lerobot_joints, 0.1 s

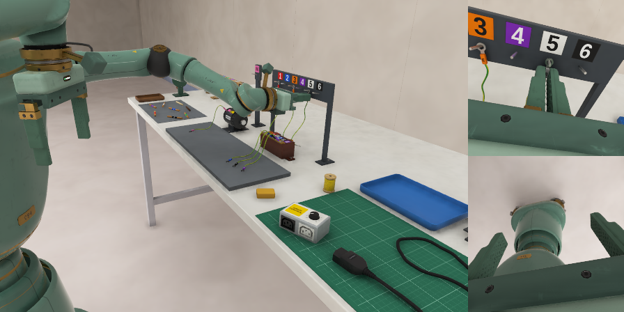R joints 129 41 -83 125 -103 121 -135, 386 -142 215, 0 0 -100, 0 -100 0, 110. L joints 111 32 -119 62 29 -70 -50, 825 405 177, 83 55 -6, 55 -84 0, 4. Torso joints 199. Base. Camera 718 -647 416, -10 92 -38, 99 10 0
{"right_j1.pos": 129.5, "right_j2.pos": 40.9, "right_j3.pos": -83.4, "right_j4.pos": 124.6, "right_j5.pos": -103.1, "right_j6.pos": 120.6, "right_j7.pos": -134.7, "right_grip.pos": 100, "left_j1.pos": 110.9, "left_j2.pos": 31.7, "left_j3.pos": -118.6, "left_j4.pos": 61.6, "left_j5.pos": 29.2, "left_j6.pos": -70.0, "left_j7.pos": -50.3, "left_grip.pos": 4, "t1.pos": 199.1, "forward.pos": 0.0, "left.pos": 0.0, "turn_left.pos": 0.0}

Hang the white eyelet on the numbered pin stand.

{"right_j1.pos": 129.4, "right_j2.pos": 40.8, "right_j3.pos": -83.4, "right_j4.pos": 124.5, "right_j5.pos": -103.1, "right_j6.pos": 120.6, "right_j7.pos": -134.7, "right_grip.pos": 100, "left_j1.pos": 110.8, "left_j2.pos": 31.5, "left_j3.pos": -118.6, "left_j4.pos": 60.9, "left_j5.pos": 29.0, "left_j6.pos": -69.3, "left_j7.pos": -50.5, "left_grip.pos": 0, "t1.pos": 199.1, "forward.pos": 0.0, "left.pos": 0.0, "turn_left.pos": 0.0}
